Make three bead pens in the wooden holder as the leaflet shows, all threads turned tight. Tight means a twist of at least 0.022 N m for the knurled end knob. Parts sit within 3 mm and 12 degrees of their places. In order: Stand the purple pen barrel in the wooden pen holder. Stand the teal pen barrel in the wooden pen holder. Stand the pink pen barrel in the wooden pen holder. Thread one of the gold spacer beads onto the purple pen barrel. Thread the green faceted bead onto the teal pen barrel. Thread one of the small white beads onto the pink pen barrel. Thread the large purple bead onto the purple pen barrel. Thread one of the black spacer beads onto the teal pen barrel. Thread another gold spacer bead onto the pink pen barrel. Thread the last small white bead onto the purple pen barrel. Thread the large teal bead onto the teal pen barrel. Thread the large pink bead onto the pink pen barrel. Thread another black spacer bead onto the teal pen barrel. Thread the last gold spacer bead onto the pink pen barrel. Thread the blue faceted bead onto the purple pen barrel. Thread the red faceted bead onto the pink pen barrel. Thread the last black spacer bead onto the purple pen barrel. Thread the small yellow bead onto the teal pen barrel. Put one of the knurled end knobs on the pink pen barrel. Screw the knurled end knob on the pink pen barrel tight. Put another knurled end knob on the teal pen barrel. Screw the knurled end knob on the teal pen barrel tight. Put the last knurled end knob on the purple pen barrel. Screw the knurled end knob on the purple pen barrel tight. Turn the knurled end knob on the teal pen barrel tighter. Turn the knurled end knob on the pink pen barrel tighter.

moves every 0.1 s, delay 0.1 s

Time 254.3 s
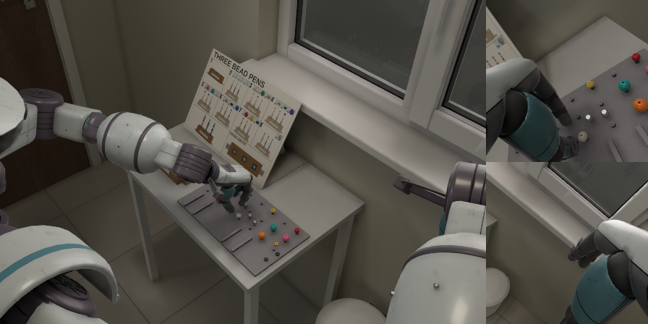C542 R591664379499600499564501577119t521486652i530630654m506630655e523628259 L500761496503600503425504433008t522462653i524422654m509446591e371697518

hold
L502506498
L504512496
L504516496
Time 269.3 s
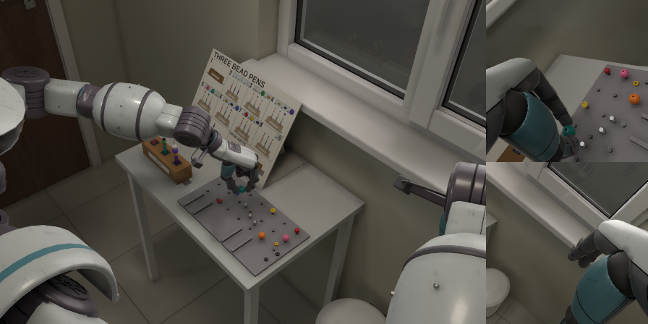C542 R591664379499600499564501577119t521486652i530630654m506630655e523628259 L502749504505600501401505484005t522460653i524425655m509445579e365683523

L458481537500496501500e455483503
L458482536500496501500e456484501
L458481537500495500500e457484499
L459482536500495500500e458483498
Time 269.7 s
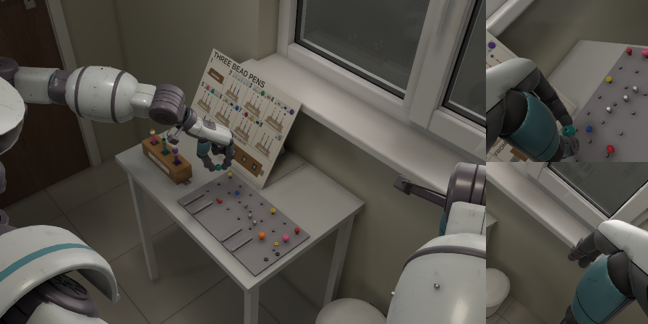C542 R591664379499600499564501577119t521486652i530630654m506630655e523628259 L485742519504600502402504479005t522460653i524425655m509445579e346677524

L458481537499496501500
L458482537499496501500
L458481537500496500500
L458483536500496500500
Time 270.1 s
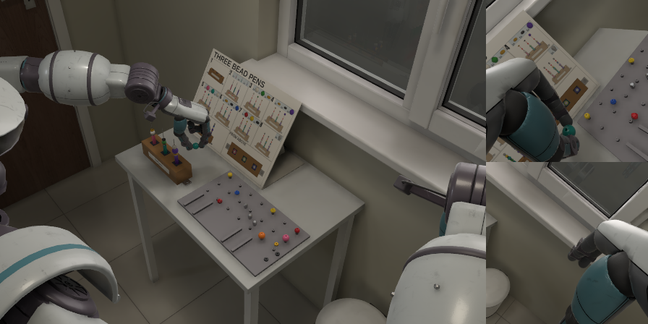C542 R591664379499600499564501577119t521486652i530630654m506630655e523629259 L468734534504600502404504472005t522460653i524425655m509445579e329670523

L458484537500495501500e466486491
L458489537500495501500e468487490
L459495536500496500500e469491489
L465501530500497500500e474495490
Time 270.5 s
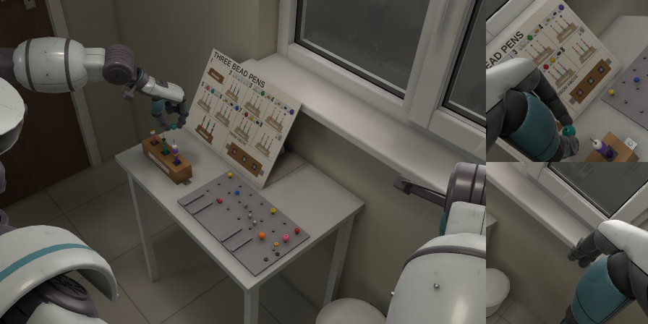C542 R591664379499600499564501577119t521486652i530630654m506630655e523628259 L453728548504600502406504467005t522460653i524425655m509445579e314665519

L474504522500497501500
L486503512
hold
L500500501500500500500
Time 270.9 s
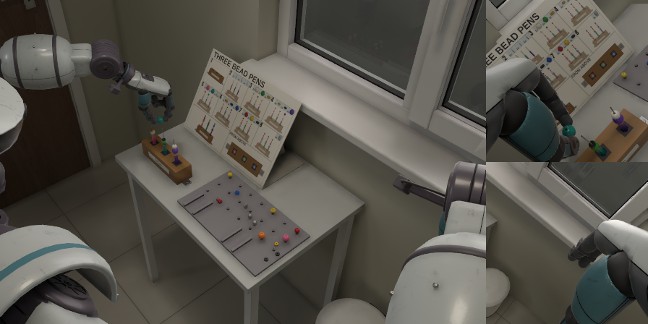C542 R591664379499600499564501577119t521486652i530630654m506630655e523628259 L441729557503600502407504464005t522460653i524425655m509445579e307664516

hold
L500500500
hold
L500502499
L501504498
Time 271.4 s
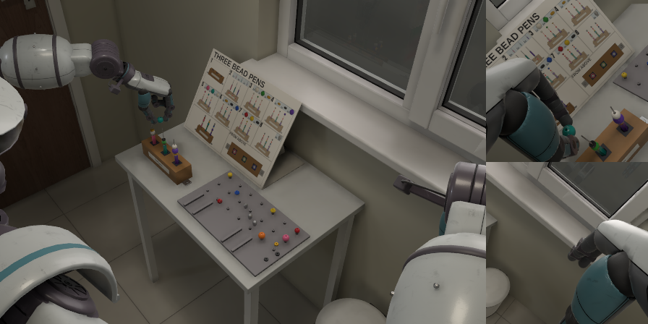C542 R591664379499600499564501577119t521486652i530630654m506630655e523628259 L441729557503600502407504464005t522460653i524425655m509445579e307664516

L501505497
L501505496500499500500
L501505497
L501506498
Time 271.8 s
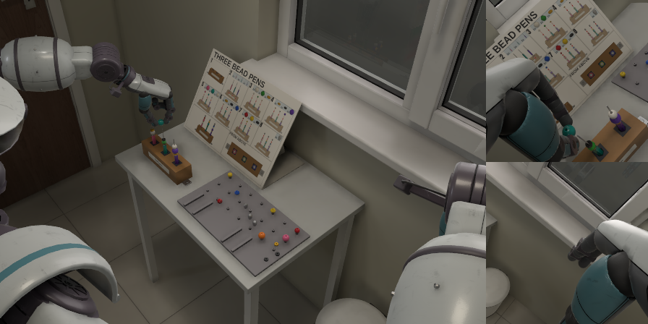C542 R591664379499600499564501577119t521486652i530630654m506630655e523628259 L442731556503600502407504463005t522460653i524425655m509445579e307665516

L501505499
L500505499
L500503500
L500503500
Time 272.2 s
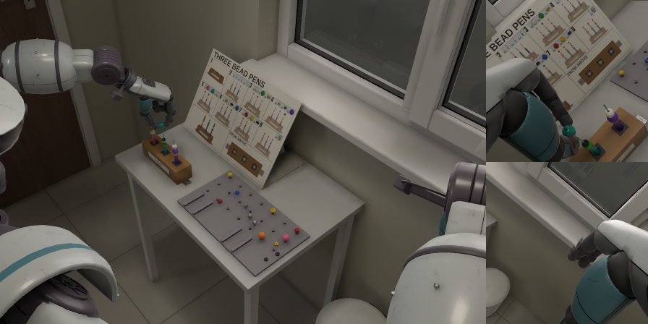C542 R591664379499600499564501577119t521486652i530630654m506630655e523628259 L442733555503600502407504463005t522460653i524425655m509445579e307666516

L500502500
L500503500
L500503500
L500503500
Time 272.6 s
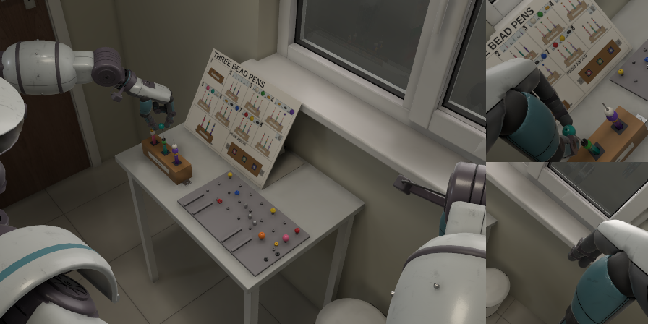C542 R591664379499600499564501577119t521486652i530630654m506630655e523628259 L442734556503600502407504463005t522460653i524425655m509445579e307666516

L500503500
L500504500
hold
hold
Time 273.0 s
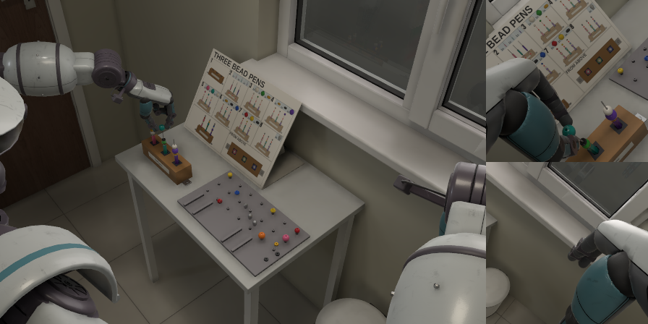C542 R591664379499600499564501577119t521486652i530630654m506630655e523628259 L442736555503600502407504463005t522460653i524425655m509445579e307666516

hold
L500508500500500499500
L500517500
L500522500
L500519501499501500500t501494499i501506499m500499499
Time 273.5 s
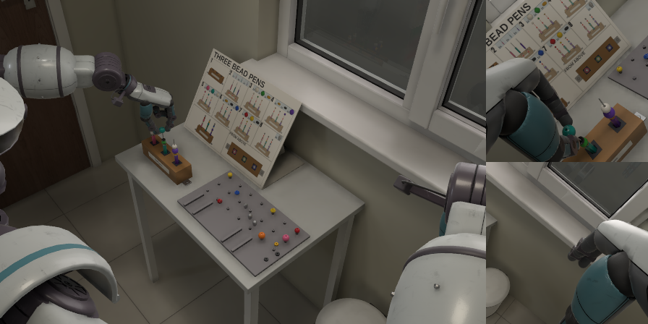C542 R591664379499600499564501577119t521486652i530630654m506630655e523628259 L442739555504600502407504463005t522460653i524425655m509445579e307668516

L500513500t500498500i500502500m500500499
Lt500501500i500499500m500501500
Lm500501501
Li500499499
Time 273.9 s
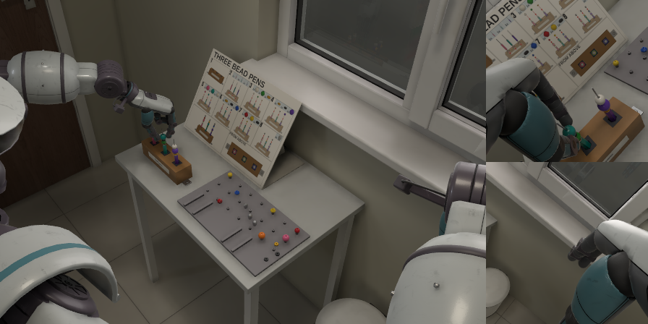C542 R591664379499600499564501577119t521486652i530630654m506630655e523628259 L442745556504600501407504464006t522461653i524424655m509445579e308670516

Lt500501500
Lt500503500i499497500
hold
Li499497500m500500502
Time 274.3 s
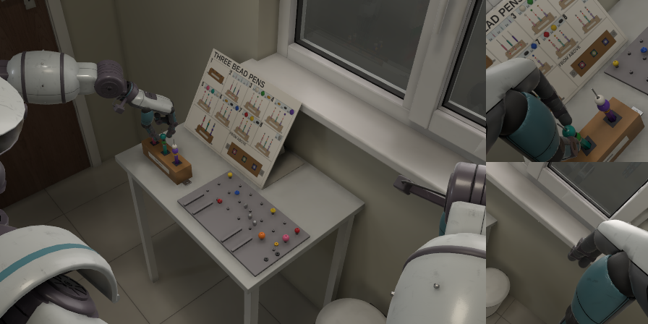C542 R591664379499600499564501577119t521486652i530630654m506630655e523628259 L442744555504600501407504464008t522463653i524423654m509445580e308670516

Li500498500
Lm500501508
Li500499500m500500506
hold
